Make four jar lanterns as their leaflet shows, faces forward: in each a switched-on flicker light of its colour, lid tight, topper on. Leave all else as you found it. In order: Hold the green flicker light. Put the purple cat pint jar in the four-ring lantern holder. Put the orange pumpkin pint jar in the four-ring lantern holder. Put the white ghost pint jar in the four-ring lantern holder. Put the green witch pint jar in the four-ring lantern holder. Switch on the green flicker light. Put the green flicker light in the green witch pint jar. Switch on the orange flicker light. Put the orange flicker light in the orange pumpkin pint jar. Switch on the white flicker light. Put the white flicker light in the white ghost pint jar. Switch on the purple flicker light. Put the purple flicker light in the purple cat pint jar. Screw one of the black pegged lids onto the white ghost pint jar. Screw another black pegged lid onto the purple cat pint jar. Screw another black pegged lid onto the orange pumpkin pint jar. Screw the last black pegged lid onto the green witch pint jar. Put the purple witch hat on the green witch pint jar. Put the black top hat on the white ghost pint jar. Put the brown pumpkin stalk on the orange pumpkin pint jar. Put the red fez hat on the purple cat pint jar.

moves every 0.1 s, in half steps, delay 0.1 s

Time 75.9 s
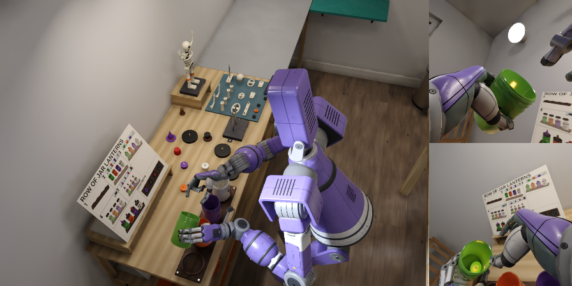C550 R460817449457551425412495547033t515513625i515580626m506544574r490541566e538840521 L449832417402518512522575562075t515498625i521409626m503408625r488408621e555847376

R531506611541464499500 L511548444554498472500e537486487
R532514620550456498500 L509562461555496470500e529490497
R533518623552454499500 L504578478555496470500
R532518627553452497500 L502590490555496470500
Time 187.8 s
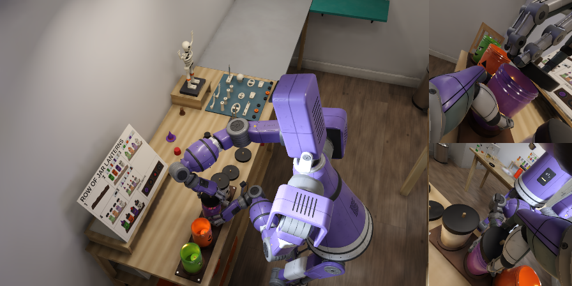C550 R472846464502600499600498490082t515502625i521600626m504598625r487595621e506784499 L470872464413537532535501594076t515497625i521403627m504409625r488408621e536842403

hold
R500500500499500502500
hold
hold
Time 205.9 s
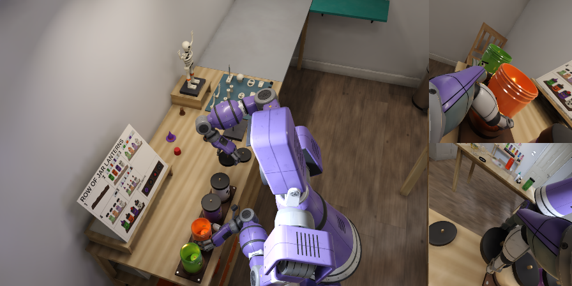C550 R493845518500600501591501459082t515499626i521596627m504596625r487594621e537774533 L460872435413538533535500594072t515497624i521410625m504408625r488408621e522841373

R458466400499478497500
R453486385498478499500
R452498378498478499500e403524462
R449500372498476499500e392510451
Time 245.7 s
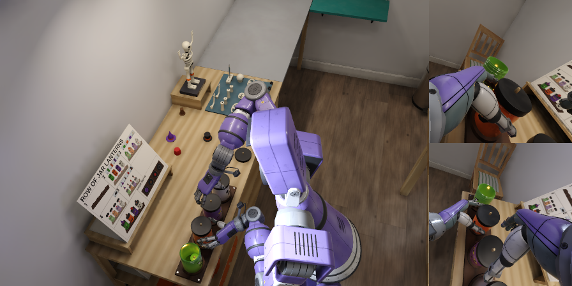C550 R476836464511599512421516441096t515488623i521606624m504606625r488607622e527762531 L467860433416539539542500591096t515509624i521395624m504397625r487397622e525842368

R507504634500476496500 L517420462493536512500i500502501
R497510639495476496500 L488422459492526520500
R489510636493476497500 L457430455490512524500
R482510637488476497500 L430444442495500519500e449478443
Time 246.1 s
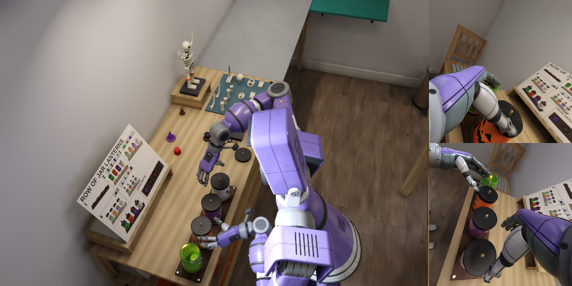C550 R477836488512599512431517430096t515488623i521606624m504606625r488607622e549767534 L469846427423535553559507581096t515509624i521397625m504397625r487397622e524841349

R479512634484476498500 L418462429500492511500e454474443
R481522626480476496500 L428490422505490498500e473476442
R489534620477478498500 L444518424507488488500e493480448
R509552602479480498500 L476558447509482482500e513496477
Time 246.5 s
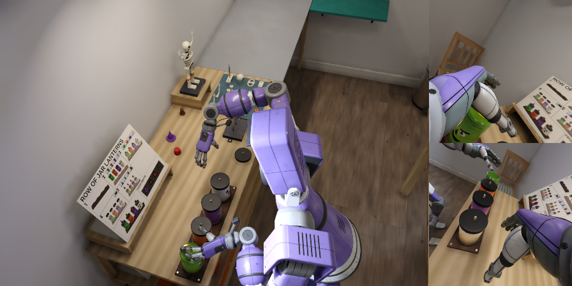C550 R472840518513599500446507416096t515488623i521606624m504606625r488607622e547767534 L453838411419531550555511583096t515509624i521397625m504397625r487397622e516836337

R531564590482482502500e446522494 L499586470509476482500e528512511
R560574577488484504500e478536496 L512604492507474488500e534524539
R582574565495488507500e507532498 L510602506503476493500e527524556
R596570555503490510500 L499592513501482496500e515518553
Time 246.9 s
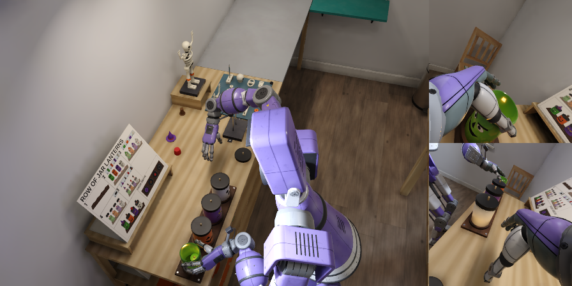C550 R481854535512599489457496410096t515488623i521606624m504606625r488607622e536771533 L452856405415536539542501591096t515509624i521397625m504397625r487397622e520838337

R607568551509492510500 L489578513501490498500e504510545
R607560544511494511500 L484554509e497506529
R602552542513494511500 L486534507e495502519
R587542535511494511500 L492520503
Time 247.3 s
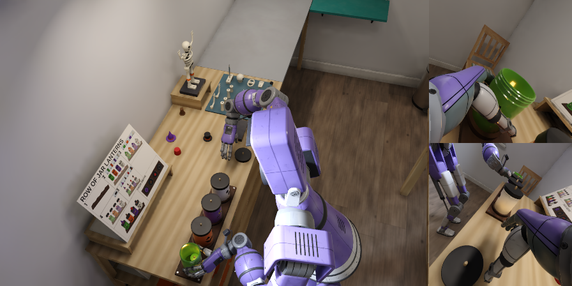C550 R502867546505600495462497408096t515488623i521606624m504606625r488607622e544773534 L450871407413537533536500593096t515509624i521397625m504397625r487397622e522840346

R563532525508496507500 L495508502
R537520515505498504500 L498504499
R517510507
hold
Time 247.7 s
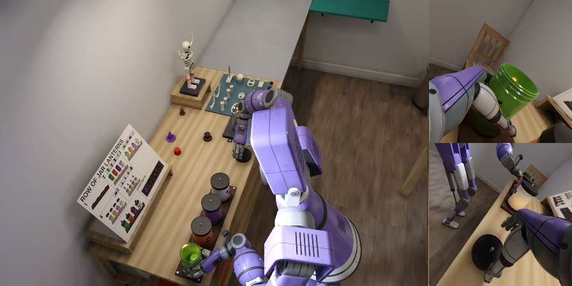C550 R513873551499600500464500407096t515488623i521606624m504606625r488607622e548774534 L449872407413537533536500593096t515509624i521397625m504397625r487397622e521841347

hold
hold
R500506500 Lt500494500i500505500m500505500r500505500
R500514500t500507501i500497501m500497500r500497500 L500500500500498500500
R499522502t500510501i500495501m500494500r500495500 Lt500495500i500505500m500505500r500505500
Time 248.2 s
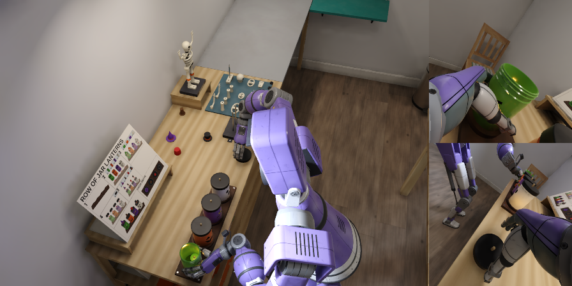C550 R514874551500600500464500407096t515488623i521606624m504606625r488607622e548774534 L449872407413537533536500593089t515505624i521401626m504400625r487400622e521840347

R499528502i500496501m500494500 Lt500495500i500505500m500505500r500505500
R502534501t499506500i500494500m500494500r499497499 Lt500494500i500505500m500505500r500505500
R502536501t499507500i500494500m500494500r499497499 Lt500494500i500505500m500505500r500505500
R500532500t500507500i500495500m500494500r500496500 Lt500499500i500505500m500505500r500505500
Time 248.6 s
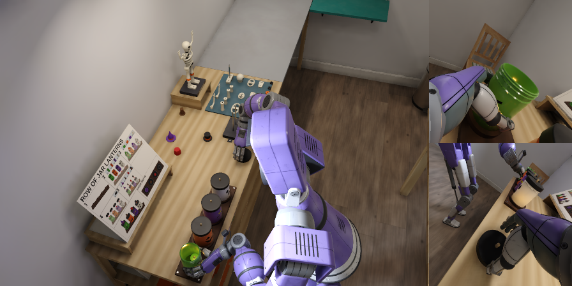C550 R514880551500600500464500407084t515499624i521598625m504598625r487601622e546779533 L449872407413537533535500594077t515499624i521407625m504406625r487406622e521841348

R500522500t500507500i500495500m500494500r500494500 Lt500496500i500501500m500501500r500501500
Rt500511501m500497501r500491500 Lt500481501i500507501m500503500r500502500
R500512500i500493502m500496501 Lt501467498i500514501m500507500r500503500
Rt500514501i500492502r500497500 Lt502462495i500519499m500510499r501505500
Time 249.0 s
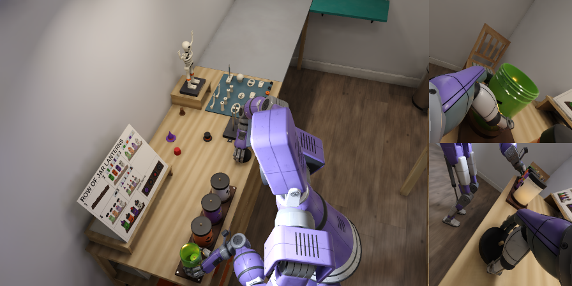C550 R514883551500600500464500407083t515500624i521598624m504598625r487592621e545784532 L449872407413537533535500594074t515497624i521409626m504407625r487407621e521841348

Rt499515500m500494500r500498500 Lm500511499r501506500
Rt499516500i499490501 Li499520499m500512499
Lr500507500
Rt499518500i499489501m501493500r501497500
R500506500t499520500i500488501
R499500497
R497488492501496498500t499522500i499487502m500492501
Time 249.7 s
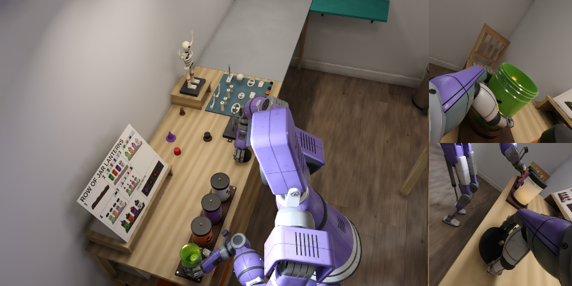C550 R514883551500600500464500407082t515501624i521598625m504598625r487591621e545784532 L449873407413537533535500594072t516496624i521410625m504408625r487407621e521841348

R490466481500490500500t500524500
R484442466500482500500
R475424443500472500500t501526499i499486501m501491500
R467416427498464499500t501527499i499484502
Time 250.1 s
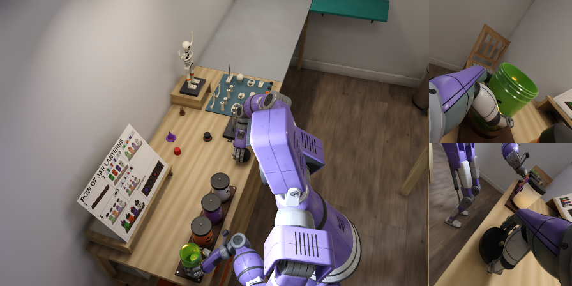C550 R512876547500600501470501404082t514501624i521597625m504598625r488590621e548776533 L449873407413537533535500594072t516496624i521410625m504408625r487407621e521841348

R461410418498460499500
R461408414498458499500t502529498i499483501m501490499r500499500
R461406409498456499500t502530498i499482501m501489500
R461410409496456499500t502532498 Lt500464495i500519500
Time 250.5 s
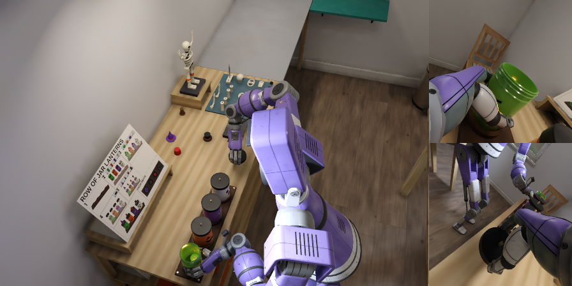C550 R504858531500600501498501400081t514501624i521597625m504598625r488590621e555766534 L449872407413537533535500594072t516496624i521410625m504408625r487407621e521841348

R457410408498454499500t502522494i500485497m499487499r500495500
R456420405498454499500t499493502i501498499m499497500r500499500
R468450427498468499500t498493503i501497500m499497500r500495500
R486482464t498493503i501497501m500496501r500495500
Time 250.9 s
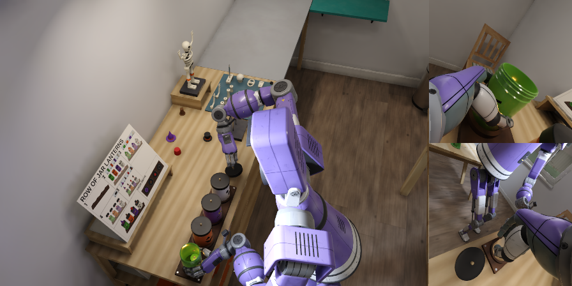C550 R497842514500600501526501403026t517537621i520574625m504582625r488587621e552766534 L449872407413537533535500594072t515496624i521410625m504408625r487407621e521841348

Ri500495500m500495500
R500502500498500499500t500503500i500494500m500495500r500495500
Rt500503500i500494500m500495500r500495500
R500500500t500503500i500494500m500495500r500495500
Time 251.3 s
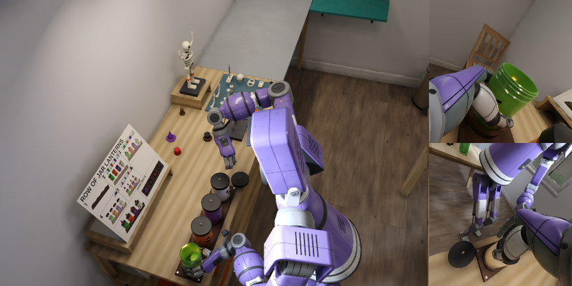C550 R494838507500600500536500407030t515528624i521570626m504577625r488581621e550767534 L449872407413537533535500594072t515496624i521410625m504407625r487407621e521841348

Rt500503500i500494500m500495500r500495500
R500500500i500494500m500495500r500496500
Rt500503500i500494500m500495500r499496500
Rt500503500i500494500m500495500r499496500
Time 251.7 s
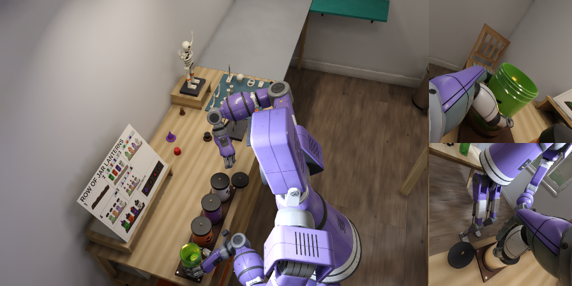C550 R494838507501600500536500407019t515532624i521562626m504571625r488575621e550767534 L449872407413537533535500594072t515496624i521410625m504408625r487407621e521841348

Rt500503500i500494500m500495500r500496500
Rt500503500i500493500m500495500r500496500
Rt500504500i500494499m500495500r500496500
Rt500504500m500495500r500496500
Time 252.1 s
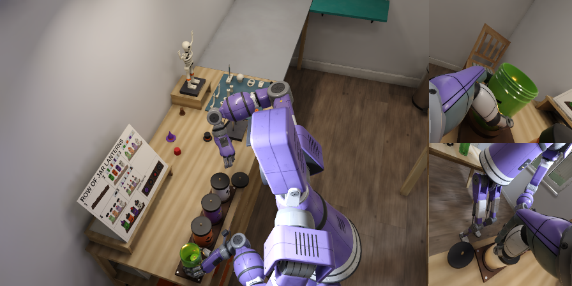C550 R494838507501600500536499407009t515536624i521555626m504564625r487570621e550767534 L449872407413537533535500594072t515496624i521410625m504408625r487407621e521841348

Rt500504500m500495500r500496500
R502504501500498500500t500495500i500510500m500500499r500494500 L504498500t500476499i500513501m500507500r500505501
R506514502500494500500t500488500i501515500m500507500r500501500 L516496498t500494500i500503500m500502500r500501500
R515530506500486500500t500483500i500519501m500513500r500509500 L532490495t500501500i500499500m500499500r500499500
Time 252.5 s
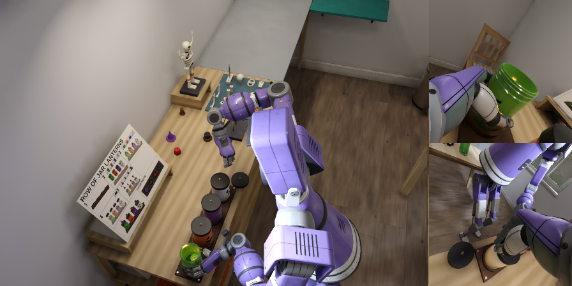C550 R494838507500600500536499407003t515538625i521553625m504559625r487564621e550767534 L449872407413537533535500594073t515496624i521409625m504407625r487407621e521841348

R532550512500474500500t500482500i500518500m500514500r500511500 L553478491t500501500i500499500m500499500r500499500
R547568518500464500500t500482500i499517500m500515500r500512501 L565468489t499501500i500499500m500498500r500498500
R552584521502456501500t500482500i500517500m500517501r500515501 L545456490t500501500i500499500m500498500r500497500e515498478
R547594518502452501500t500482500i500517500m500519500r500517501 L511454494t500507500i500495500m500494500r500494500
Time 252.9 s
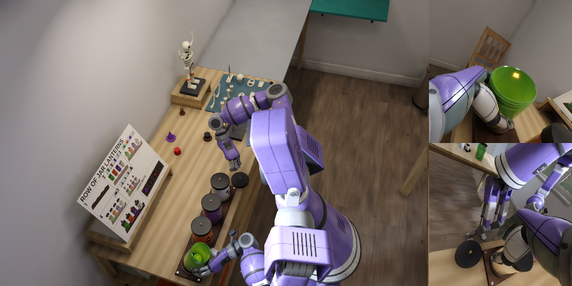C550 R500848510501600499551499414045t515517625i521577625m504576625r487575622e549769534 L458868406413538533535500594079t515500624i521406625m504405625r487405621e526841344

R530598512500454500500t500483500i500517500m500518500r500517500 L479460498t500512499i500489499m500490500r500493500
R515590506500460500500t500483498i500513499m500518499r500519499 L463474501t500508500i500492500m500493500r500493500
R504566501502472501500i500508499r500512499 L469494503i500498500m500498500r500497500
R500542500502482501500i500506499r500509499 L479514505m500501500
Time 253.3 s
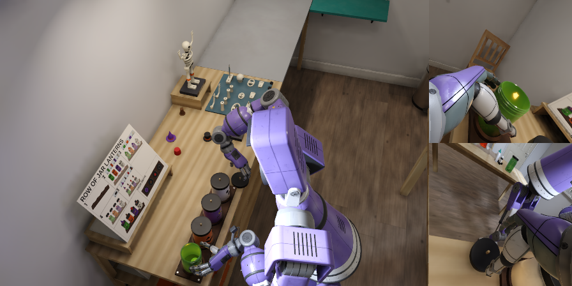C550 R507867512500600499576499435091t515494625i521599626m504600626r487598623e544777533 L457860405413537533535500594096t515510624i521396624m504396625r487397621e524840342

R500520500m500502500 L481532505
R500506500 L477544508m500501500
L479548509e486502518
L482542508
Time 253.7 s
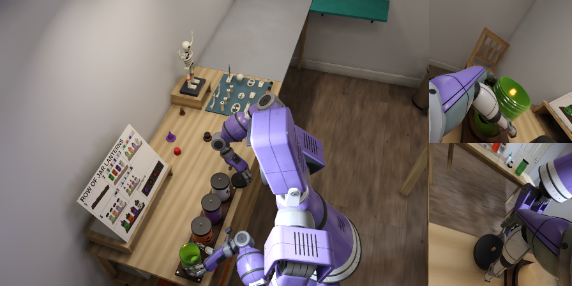C550 R507873513500600500581500442096t515488623i521605624m504606625r487607622e541781532 L453864406413537533535500594096t515510624i521398625m504396625r487396621e523840345

L487530506
L492516503
hold
hold
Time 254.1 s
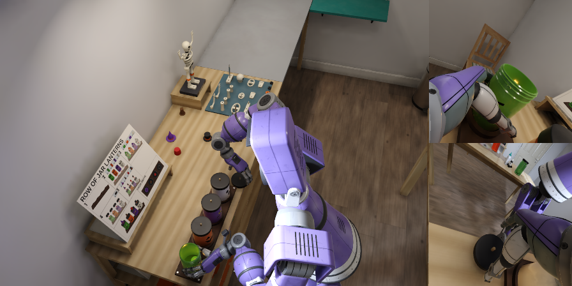C550 R507873512500600500581500441096t515488623i521605624m504607625r487607622e541781532 L449872407413537533535500594096t515510624i521398625m504397625r487396621e521841348

hold
R500508500 Lt500494501i500506501m500504500r501504500
R500516500t500508501i500498500m500497500r500497500 Lt500493501m500505500r501505500
R500530500t500510501i500496501m500495500r500495500 Li500505500m500505500r500505500
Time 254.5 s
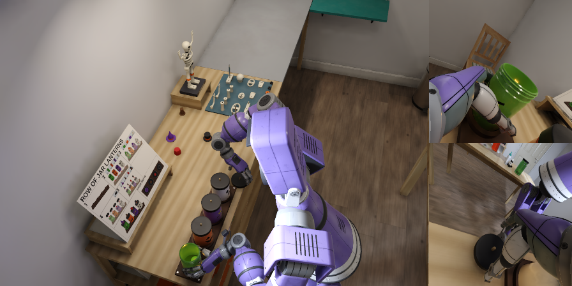C550 R507874512500600500581500441096t515489623i521605624m504606625r487607622e541781532 L449872407413537533535500594091t515506625i521401626m504399625r488399621e521841348

R499540502t500509501i500494501m500495500r500495500 Lt500496500i500499500m500505500r500505500
R500542500t500507500i500493500m500495500r500495500 Lm500505500r500505500
R500536500t500506500m500495500r500495500 Lt500497500i500498500m500505500r500505500
R500524500t500506500i500495500m500495500r500495500 Lt500497500m499500500r500505500
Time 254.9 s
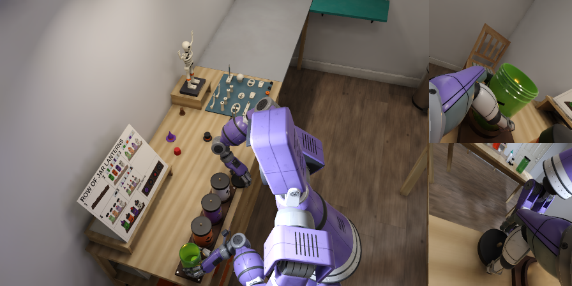C550 R507881513500600500581500441083t515500624i521597625m504600625r487600622e539785531 L449872407413537533535500594082t515501625i521401626m504405625r488405621e521841348

Rt500503500i500497500m500499500r500495500 Lt500497500m500499500r500506500
R503508499t500516501i499489502m500496501r500494500 Lt500501500m500501500r500501500
Rt501530499i499482502m500492501 Lt500488501i500507501m500505500r500503500
R501506498498500499500t502541495i499476501m500488500 Lt501474500i499515502m500509500r500504500
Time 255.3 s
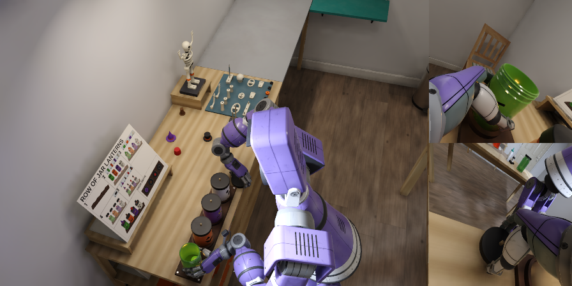C550 R507883513500600500581500441084t515500624i522598625m504599625r487593622e538787530 L449872407413537533535500594081t516499625i521402626m504406625r488407621e521841348

Ri499477501r501495500 Lt501465496i499519501m500511499r500506501
Rm501489500 Lt501466496m500511499r500507501
Rr500494500 Lm500512499
R503504499i498476501
R503498499 Li500513501
R503486499498498499500 L500500500500500500500
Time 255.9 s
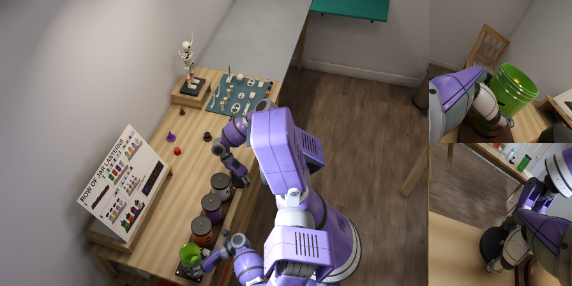C550 R507883513500600500581500441082t516501624i522597625m504598625r487592621e538787530 L449872407413537533535500594073t516496625i521409626m504407625r487407622e521841348

R501462498498496499500t501540495r501496500
R500434500501494498500
R500408500499488497500t502528491i500477496m500483498r501495500
R498386499498484499500t502519493i500480495m500480498r500495500
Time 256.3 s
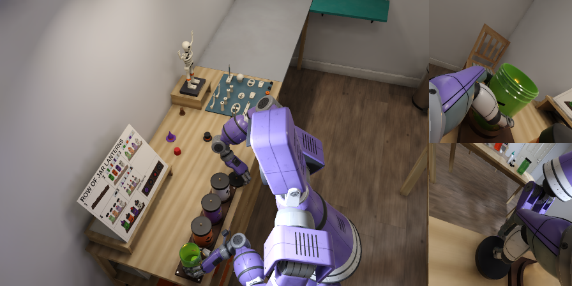C550 R507876513500600500582500443031t516536621i520576626m504588625r487588621e540783532 L449872407413537533535500594073t516496625i521409626m504407625r487407622e521841348

R495378496498482499500t498485506i501499500m499500500r500498500
R494400493501484498500t497483508i501503502m500503501r500495500
R495448496t498486506i501502502m500498501r500495500
Rt500498502i500498501m500496501r500495500
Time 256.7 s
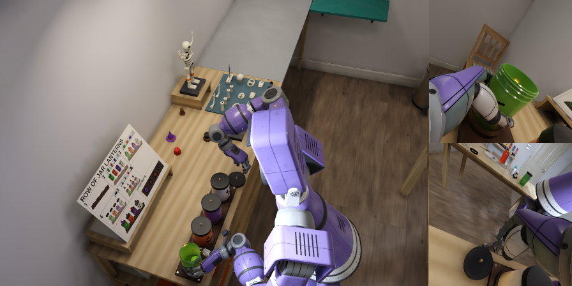C550 R506853512500600500589500453022t515535623i521566625m504579625r488583621e545773534 L449872407413537533535500594073t516496625i521408626m504407625r487407622e521841348

R500500500t500501501i500497501m500495500r500495500
Rt500503500i500496500m500495500r500495500
R500500500t500504500i500494500m500494500r500495500 Lt499466496
Ri500494500m500495500r500495500
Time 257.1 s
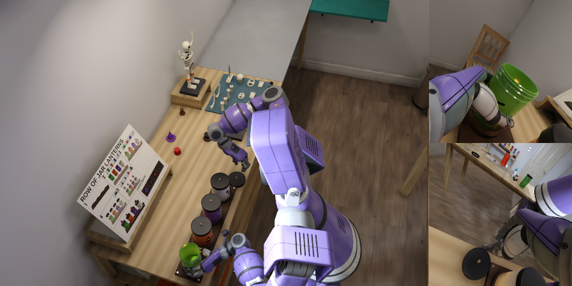C550 R506851512500600500589500454018t515534624i521562626m504572625r488576621e545773534 L449872407413537533535500594073t516496625i521408626m504407625r487407622e521841348

Rt500503500i500494500m500494500r500495500
Rt500504500i500494500m500494500r500495500
Rt500504500i500494500m500494500r500495500
Rt500504500m500494500r500495500
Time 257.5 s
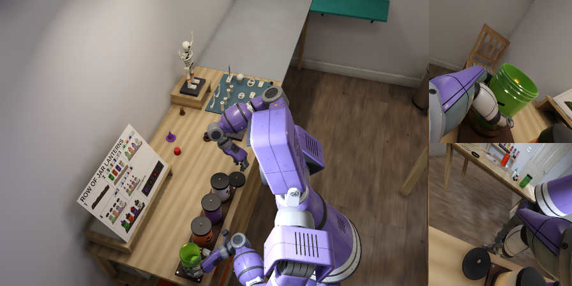C550 R506851512500600500589500454007t515538624i521555626m504565626r488569621e545773534 L449872407413537533535500594073t515496625i521409626m504407625r487407622e521841348

Rt500502500i500498499m500493500r500493500 Lt500468497r501506500
R500508500500504500500t500492500i500509500m500501500r500496500 L507496498t500485500i500506501m500505500r500503500
R497522501500512500500t500486500i500514500m500508500r500503500 L520490497t500501500i500500501m500500501r499500500
R494546504500524500500t500482499i500517500m500513499r500510500 L535478494i500499500m500499500r500499500
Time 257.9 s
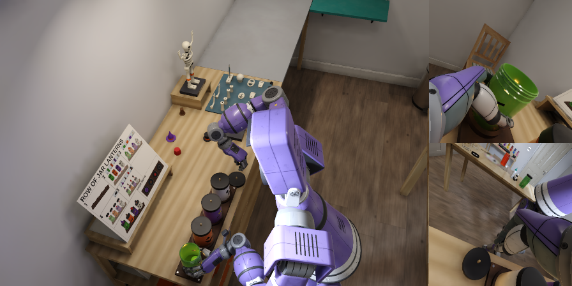C550 R506852512500600500588500453002t515539625i521554626m504558626r488562621e545773534 L449872407413537533535500594074t515496625i521408626m504407625r487407622e521841348

R489572506500540500500t500482500i500517500m500516500r500514500 L548464493t500501500i500499500m500498500r500498500
R488580508499544502500t500482500i500519500m500517500r500512500 L542456493t501500500i500499500m500498499r500498500
R490578509501544503500t500482500i500519499m500517500r500514501 L521454491t501502500i500497500m500497499r500496500e503496482
R493558506502532501500t500482500i500518500m500518500r500517501 L497460492t500508500i500494500m500493500r500492500
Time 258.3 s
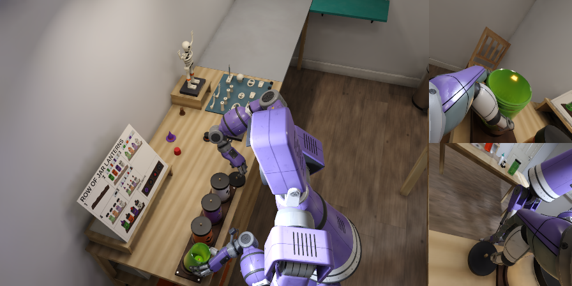C550 R504865513501600500575499434046t515516625i521577626m504577626r488576622e543778533 L457866406413538533535500593080t515500625i521405626m504404625r487405622e526841344

R495534502500518500500t500483500i499514500m500518500r500517500 L480472496t500509499i500491498
R497512501499506502500t500484499i500513500m500517500r500517499 L478494502i500494499
Rt500489498i500509499m500511500 L481512503i500498500
Ri500507498r500508499 L483532506
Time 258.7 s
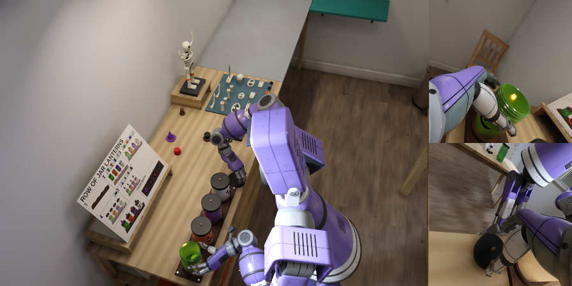C550 R503873514500600500563500423092t515493625i521599626m504601626r488598622e541781532 L455860405413537533535500594096t516508624i521396625m504398626r487397622e524840343

R500500500500500500500r500505500 L477546508
Rr500503500 L477548510
L480542507e488502515
L488530504e489500511
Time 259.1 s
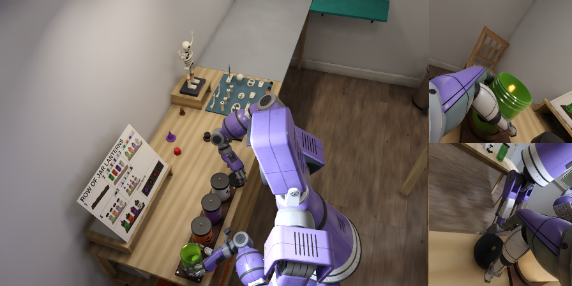C550 R503873514500600500563500423096t515488623i521602625m504606626r488607622e542781532 L451868407413537533535500594096t515509624i521397625m504397626r487397622e523841346

L495516502
hold
L500502500
hold
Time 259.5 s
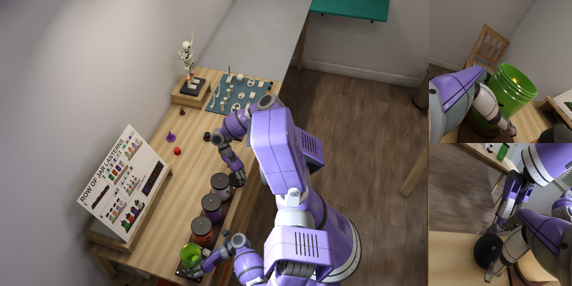C550 R503873514500600500563500423096t515488623i521602626m504606626r488607622e542781532 L449872407413537533535500594096t515509624i521397625m504397626r487397622e521841348

hold
R500506500 Lt500494501i500502501m500503500r501503500
R501516498t500502501i501500500m500498500r500497500 Lt500492501m500504500r501505500
R501530498t500505502i500498500m500495500r500495500 Li500501500m500504500r500505500
R500540500r500495500 Lt499496500i500499500m500505500r500505500
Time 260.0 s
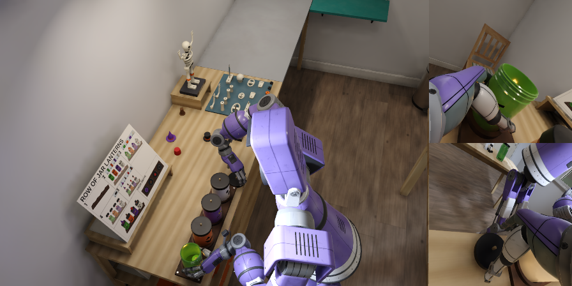C550 R503875513500600500563500423096t515489623i521600626m504605626r488605622e541782532 L449872407413537533535500594088t516503625i521398625m504401625r488401622e521841348

R500540500t500505501m500496500r500495500 Lt499502500m500505500r500505500
R500536500t500505500m500496499r500495500 Lm500505500r500505500
R500522500t500504500i500505499m500496500r500495500 Lm500505500r500505500
R500512500t500499500i500508498m500495500r500495500 Lm500505500r500505500
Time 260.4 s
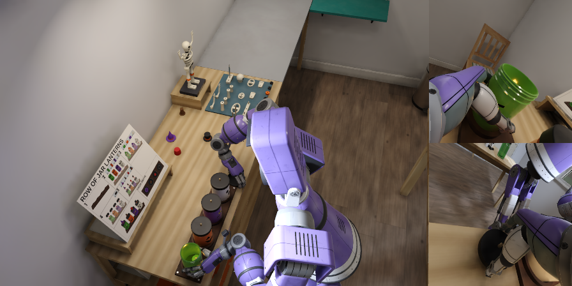C550 R503883513500600500563500423087t515495624i521596627m504598625r488598622e539787530 L449872407413537533535500594087t515504625i521397625m504407625r488407622e521841348

R500504500m500495500r500495500 Lm500505500r500501500
Rt500501500m500501500r499500500 Lm500505500r500499500
Rt500515501i500494501m500498500r500502500 Lt500493501i500502501m500501500r500499500
Rt501529501i500486503m500494500 Lt501479502i500510503m500505500r500502500
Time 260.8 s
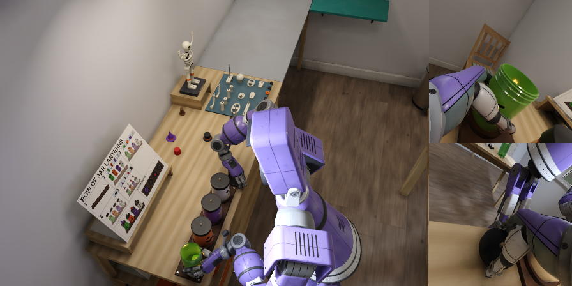C550 R503884513500600500563500423090t515495625i521603625m504596625r487594622e538788530 L449872407413537533535500594086t515505624i521398625m504410626r488408621e521841348

Rt501536499i500481503m500488500 Lt501466500i500517503m500509499r500505500
Rm500485500 Lt501466499i500517503m500512498r500506500
Rt500533498i499482503m500483500r500498500 Lt501467498i500515502m500515498r500507500
R500494500m501483499 Lr500507500
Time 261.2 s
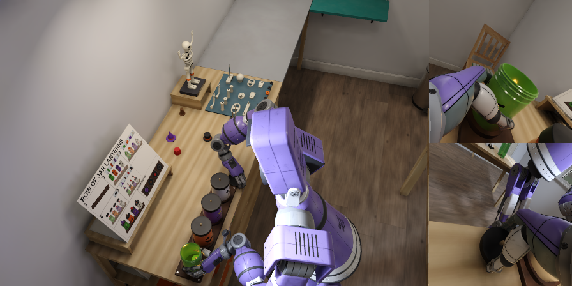C550 R503884514500600500563500423082t516501625i521598626m504598625r488596622e538788530 L449872407413537533535500594076t515498625i521404627m504410625r487409621e521841348

R500482500m501484499 Lr500507500
R500458500502496501500 Li500511502
R500434500500492500500
R498406499500486500500
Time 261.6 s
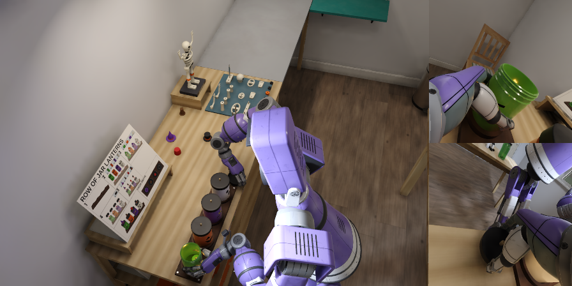C550 R503878513500600500565501424082t516501625i521598627m504597625r488594622e540785531 L449872407413537533535500594076t515499625i521403627m504411625r487409621e521841348

R498382499500482500500 Li499516502m501513498r501505500
R500372500501478498500
R500366500499476497500
R499370497499478497500 Lt500466498i500510501r500506500
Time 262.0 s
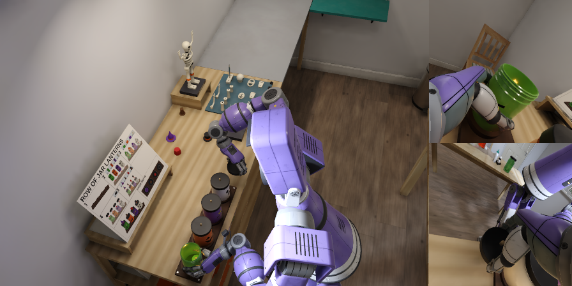C550 R503857513500600501573501432082t515501625i521598627m504597625r488594622e545775534 L449872407413537533535500594075t515499625i520406627m504411626r488409621e521841348

R497374492499478497500
R488394476499476497500
R476420452498476499500 L500500500
R461452424501476498500
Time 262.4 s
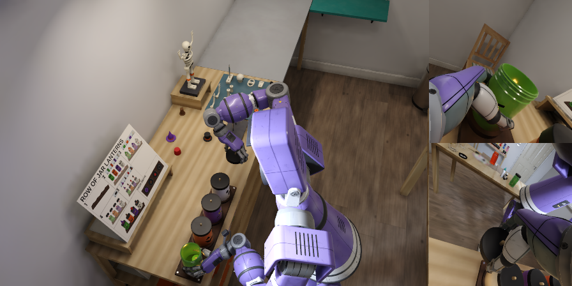C550 R501829510500600500585500447082t515501625i521598627m504597625r488594622e548768534 L449872407413537533535500594074t515498625i520407627m504411625r488409621e521841348

R450476403501478498500e413544487 Lm500514498r500508501
R440492386499476497500e391552476
R439498381498476499500e381544464
R439502377498478499500e375528453
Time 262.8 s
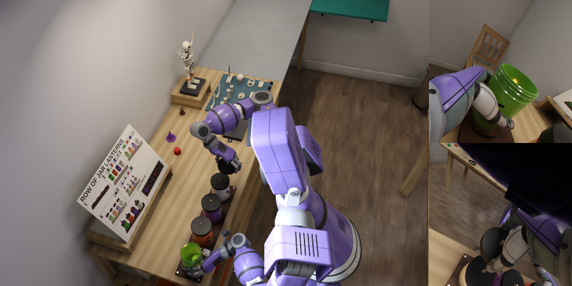C550 R491824489501600500593499462082t515501625i521598627m504597625r488594622e531777531 L449872407413537533535500594074t515498625i520407627m504411625r487409622e521841348

R441500378498478499500e375496446 Lr501507500
R439500377500476500500e374480433
R439500377500476500500e377474419
R438502379497478501500e388476408
